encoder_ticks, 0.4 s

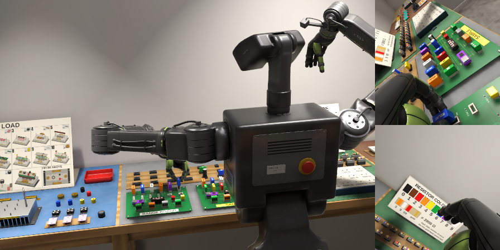R joints 132 58 -82 100 -85 102 -138, 424 -284 469, 0 0 -100, 100 0 0, 96, tips 15 -12 123, 21 106 124, 4 106 125, -13 107 122, -28 104 102. L joints 83 62 -100 91 127 -58 -76, 447 250 57, 0 -5 -100, -2 100 -5, 8, tips 15 -36 124, 23 -58 125, 7 -58 124, -10 -43 56, -22 -42 51. Torso joints 450. Base. Camera -997 371 753, 94 -11 -31, -13 -99 -5
3552,2709,1117,3183,1082,3206,483,96,15,-12,123,21,106,124,4,106,125,-13,107,122,-28,104,102,2990,2749,912,3083,3490,1388,1181,8,15,-36,124,23,-58,125,7,-58,124,-10,-43,56,-22,-42,51,450,0,0,2048

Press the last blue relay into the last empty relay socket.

3552,2708,1117,3183,1082,3206,483,96,15,-12,123,21,106,124,4,106,125,-13,107,122,-28,104,102,2968,2744,915,3070,3497,1398,1162,0,18,-56,115,21,-47,121,6,-48,120,-11,-42,56,-22,-42,50,450,0,0,2048
